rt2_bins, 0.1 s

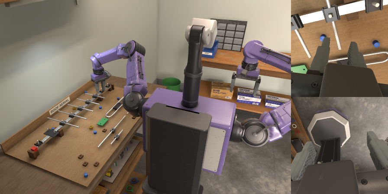R 380 -189 300, 0 0 -100, 0 -100 0, 94. L 375 657 123, 0 2 -100, 92 -40 -1, 34. Base. Camera -698 -145 859, 78 35 -52, 40 -92 -1

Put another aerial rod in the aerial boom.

0 128 128 128 128 128 128 0 129 117 128 128 129 115 162 128 128 128
